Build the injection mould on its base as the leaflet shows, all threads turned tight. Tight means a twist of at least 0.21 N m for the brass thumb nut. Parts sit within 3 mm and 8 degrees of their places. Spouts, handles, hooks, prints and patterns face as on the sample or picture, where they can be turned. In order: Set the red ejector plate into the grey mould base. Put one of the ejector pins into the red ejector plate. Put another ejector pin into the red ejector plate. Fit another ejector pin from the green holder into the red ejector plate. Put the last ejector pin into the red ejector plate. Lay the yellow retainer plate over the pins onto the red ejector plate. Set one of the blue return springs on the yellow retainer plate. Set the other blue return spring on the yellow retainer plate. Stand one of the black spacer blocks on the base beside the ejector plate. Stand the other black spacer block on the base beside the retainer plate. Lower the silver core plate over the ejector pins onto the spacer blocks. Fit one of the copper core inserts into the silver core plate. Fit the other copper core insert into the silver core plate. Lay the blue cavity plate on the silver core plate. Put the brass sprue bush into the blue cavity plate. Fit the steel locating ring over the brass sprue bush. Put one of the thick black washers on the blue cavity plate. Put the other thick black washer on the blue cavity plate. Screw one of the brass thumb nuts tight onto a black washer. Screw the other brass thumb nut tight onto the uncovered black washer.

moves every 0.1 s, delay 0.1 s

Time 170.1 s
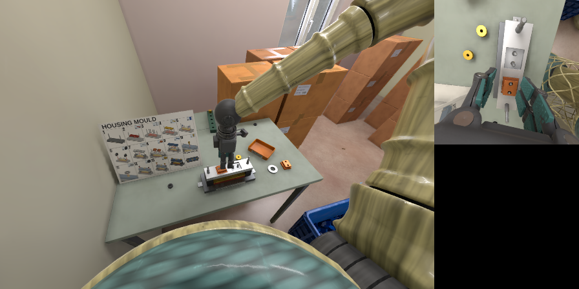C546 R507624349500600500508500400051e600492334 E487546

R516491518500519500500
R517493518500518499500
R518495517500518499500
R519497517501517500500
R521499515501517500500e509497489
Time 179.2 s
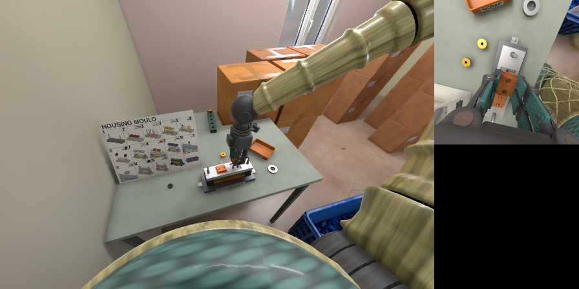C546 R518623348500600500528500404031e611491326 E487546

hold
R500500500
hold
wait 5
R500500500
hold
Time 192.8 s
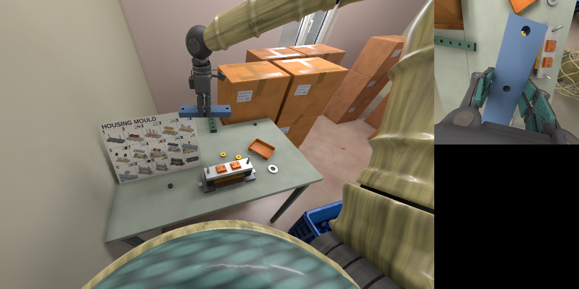C546 R486587382500600500505500400056e590489336 E487546

R525525465500492499500
R523527468499492499500
R520529470499492500500
R518530472499493500500
R515527477500494500500
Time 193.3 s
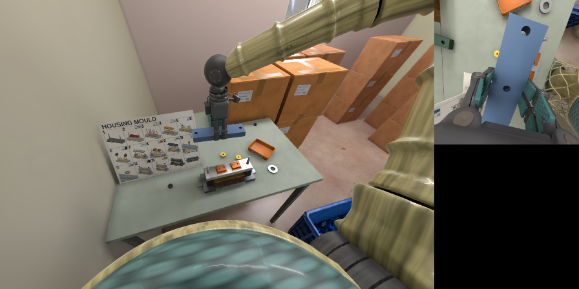C546 R500602364500600500520500402056e604492332 E487546

R510522482500495500500
R506517487
R504513492499499499500
R502508497
R500504499500499500500
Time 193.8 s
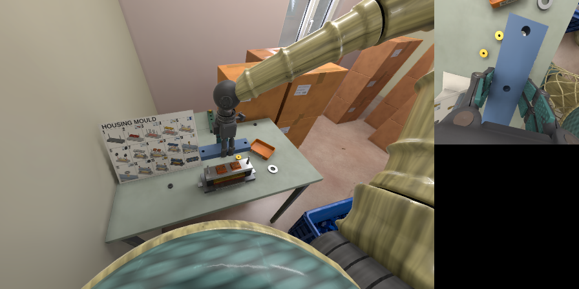C546 R505615355500600499527499404056e607496334 E487546

hold
R500499499
hold
hold
R501498496
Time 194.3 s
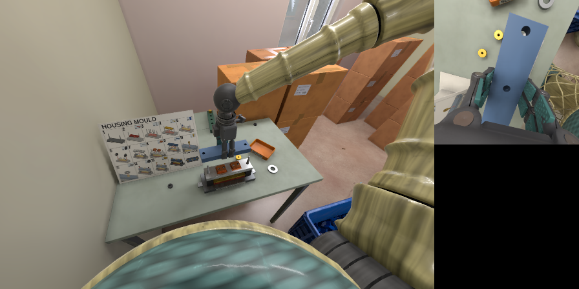C546 R506616355500600500528500404056e607497334 E487546

R503499492
R506500486
R508502482
R507504483
R505506486500501499500e499496497
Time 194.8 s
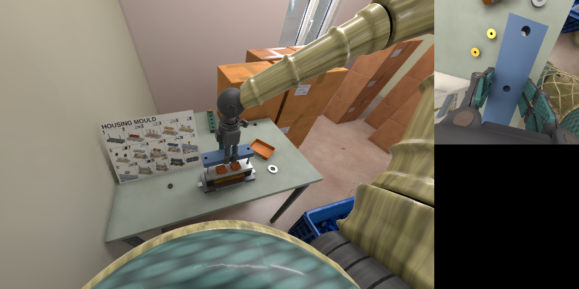C546 R509617349500600500528500404056e609496332 E487546

R503510492e495497501
R501512497e494501505
R500513499e494503507
R500512500e494503507
R500510499e496503506
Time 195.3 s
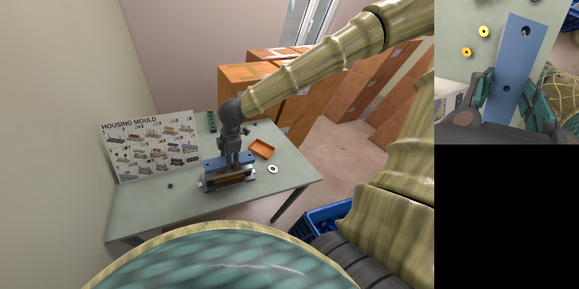C546 R510624346501600500527500404056e607496334 E487546

R499507499e497502504
R499503500e498501502
R500501500e500501501
Re500501500
hold
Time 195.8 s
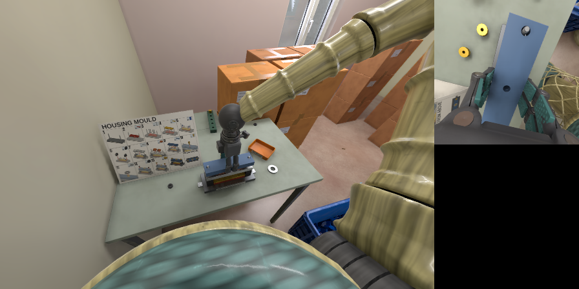C546 R510628346501600500527500404056e605497336 E487546

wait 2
R499500499
R500502499
R500504499
R500506500
R500507500
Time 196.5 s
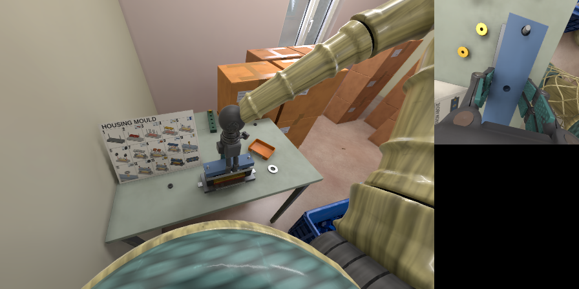C546 R510629346501600500528500404056e604498338 E487546

R499506499
R499503499
hold
hold
R500502500500500500516
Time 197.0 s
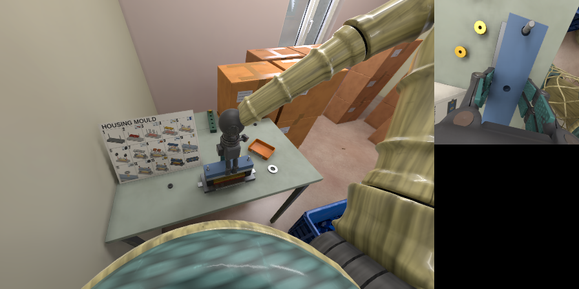C546 R510632346501600500528500404056e603499339 E487546

R500501500
hold
hold
R500498499
R500494500
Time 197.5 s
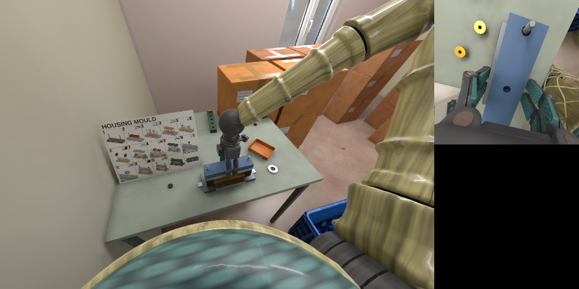C546 R510632346501600500528500404072e603499339 E487546

R499489504
R498485511
R496484521500499500471
R494484532500498500500
R493488541500497500500
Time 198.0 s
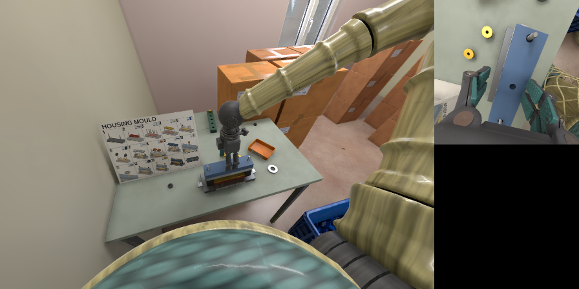C546 R509625353501600500529500404062e606499337 E487546

R492492546
R492495548500498500500
R492498548500498500500
R492501548501498500500
R491503547501498500500
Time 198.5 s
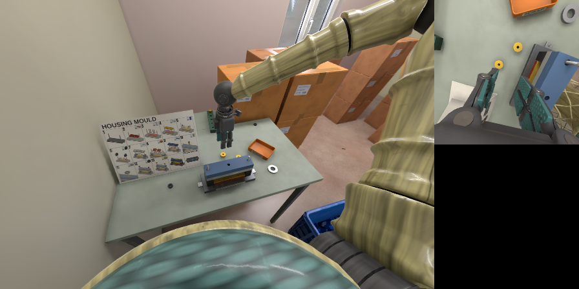C546 R505622376501600499532499405043e603504343 E487546

R491504548
R491504548e482511517
R491505547e481511516
R491505547e481513517
R491505547501501500500e481515517
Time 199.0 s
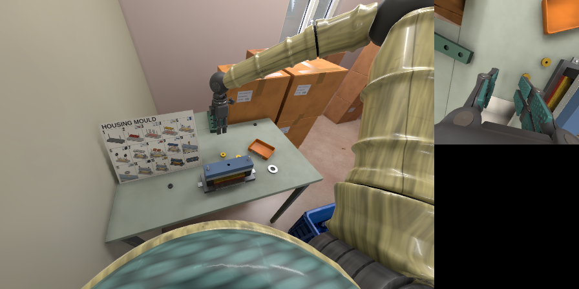C546 R500624405501600499534499406043e592512354 E487546

R491505547e480516517
R490505546501501501500e479516516
R489504548501502501500
R490505549501502500500
R490506548501502500500
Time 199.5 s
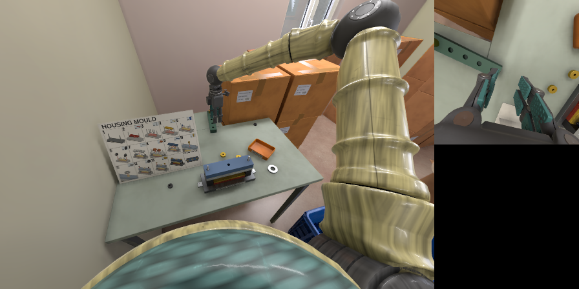C546 R495626428500600499532499405043e583520362 E487546

R490505548501502500500
R490505547
R489507547501501500500
R488508548502502500500
R489508546e462527513
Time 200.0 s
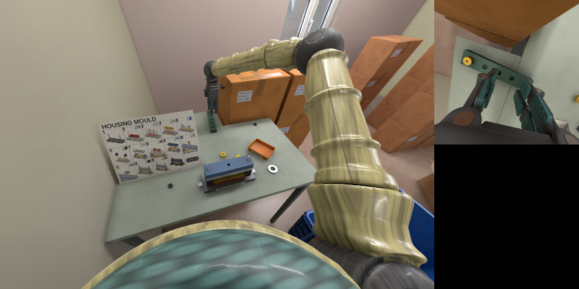C546 R490629455500600498529498404043e567534371 E487546

R489508542e462528511
R490507536e464529510
R492508529
R495508521
R497508513
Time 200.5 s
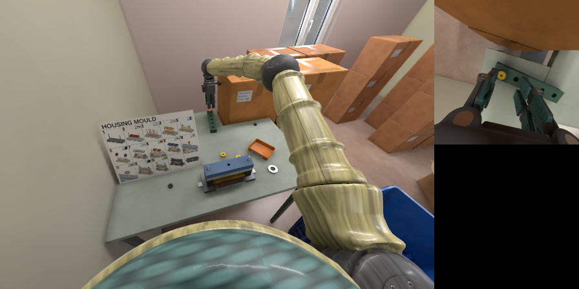C546 R485634476500600499528499404043e548550377 E487546

R497507506
R498506502
hold
R500501500
hold
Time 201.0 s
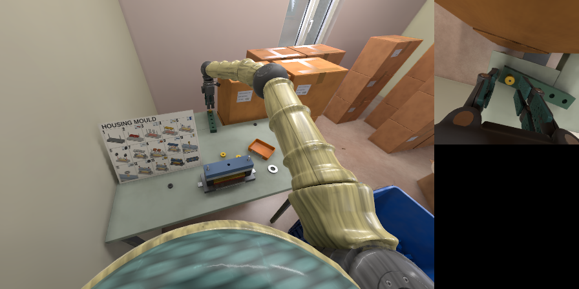C546 R484637480500600500528500404043e543555378 E487546

hold
hold
R500502498
R500506497
R501511496
R501515495
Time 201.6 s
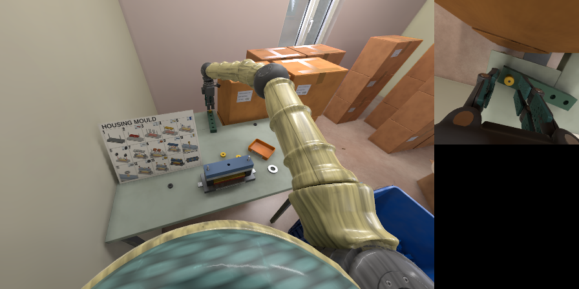C546 R484639479500600500528500404043e544556378 E487546

R501516496
R501515498
R500511499
R500505500
R500501500
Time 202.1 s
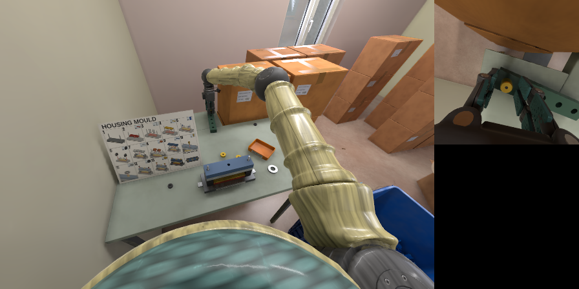C546 R484647478500600500528500404043e545558378 E487546

hold
R499500499
hold
R500499500500501500468
hold
hold
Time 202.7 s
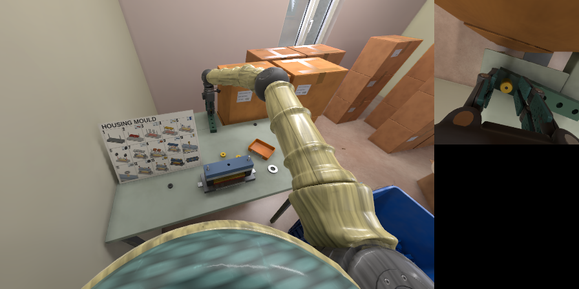C546 R484647478500600500527500404033e545559379 E487546

hold
hold
hold
R500497500
R500493499
R500486498
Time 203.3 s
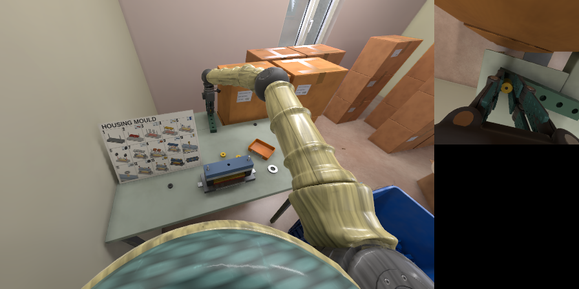C546 R484647478500600500527500404020e545558378 E487546

R500481494
R502479485
R505479473499500500500e524467493
R508481463499501500500
R509484455
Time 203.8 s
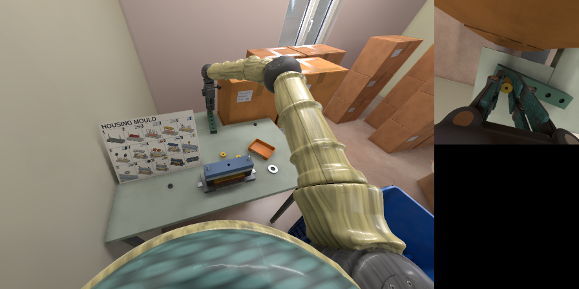C546 R485638471500600500527500404020e552548376 E487546

R510487451
R511487449
R510488449e531468483
R509488450499501500500
R510488451
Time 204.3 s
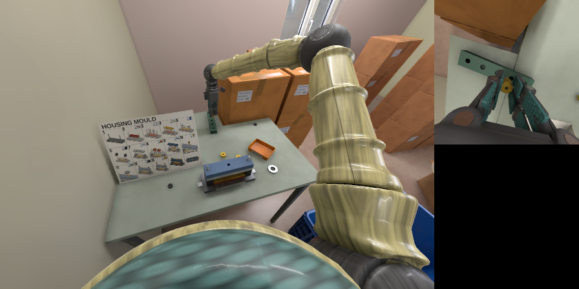C546 R491630445500600501526501404020e572528368 E487546

R511489451
R510490452
R508490452499501500500
R507489452e519479481
R508488451e518479480
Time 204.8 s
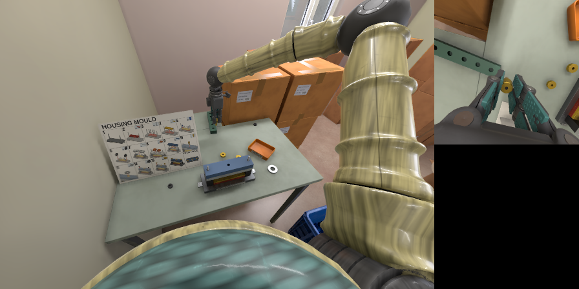C546 R496625419500600501525501403020e587516358 E487546

R509488452e519482480
R509489453e519484480
R509489452e519484480
R509488451e519485479
R509489450e518486479
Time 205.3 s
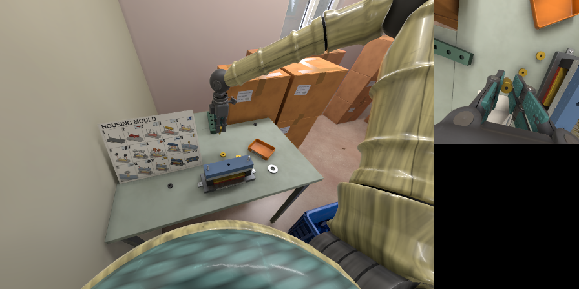C546 R501619393500600501525501403020e597505347 E487546

R509491451499499500500e517488480
R509492451
R509493451499499499500
R508495453
R507497456499499500500
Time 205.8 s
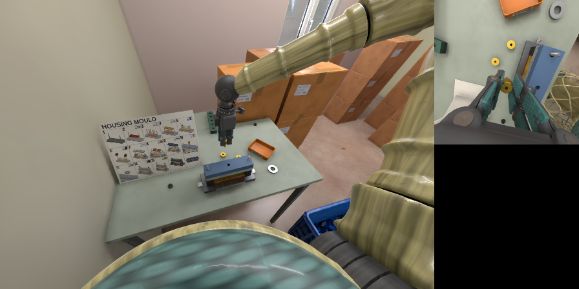C546 R507614366500600501526501403020e607498335 E487546

R506500463
R505503471499499500500
R503505480
R501506488
R500506494
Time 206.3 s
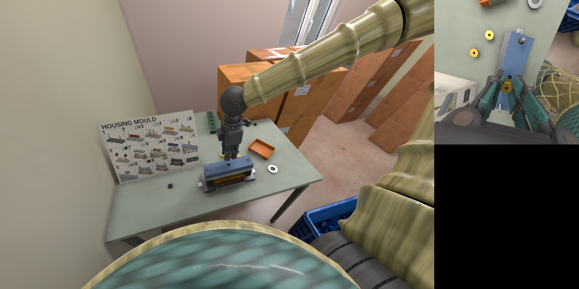C546 R510615347500600500528500404020e611495330 E487546

R500504498
R500502500
hold
hold
hold
